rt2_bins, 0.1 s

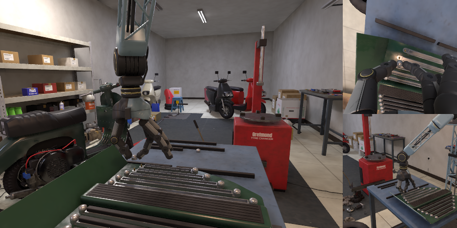R 727 -90 907, 0 0 -100, -99 -13 0, 13, tips 0 -20 175, 30 111 167, 0 17 177, -30 110 168. Camera 524 501 1142, 14 -97 -18, -99 -13 -2

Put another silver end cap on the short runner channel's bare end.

0 128 128 128 128 128 128 255 128 128 128 128 128 128 128 128 128 128 128 128
